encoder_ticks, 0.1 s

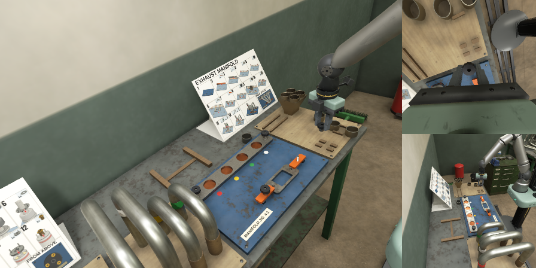R joints 49 25 42 120 -24 44 -66, 454 -101 105, 0 0 -100, -96 28 0, 31. Torso joints 535. Base. Camera 133 662 675, 67 -47 -58, -66 -74 -16
2608,2327,2528,3412,1775,2547,1300,31,535,0,0,2048

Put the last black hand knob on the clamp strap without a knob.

2596,2338,2578,3422,1742,2551,1180,21,535,0,0,2048
